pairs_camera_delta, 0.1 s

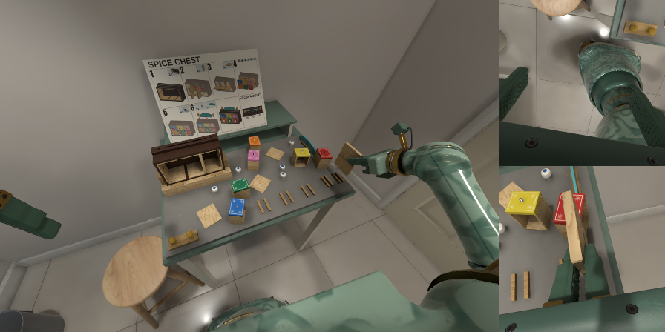R 351 -20 555, -26 -6 96, 94 -26 23, 8. L -327 95 210, 0 67 75, 96 -20 18, 110. Base. Head -16 48. Camera 1346, 0 -67 -74

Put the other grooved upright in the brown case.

R: position x=-32 y=-44 z=-33 rotation rx=+0.0 ry=-0.4 rz=+0.3 grip=-8 | L: position x=+0 y=+0 z=+0 | base forward=+0 left=+0 turn_left=+0.0 | head pan=+0.2 tilt=+0.0
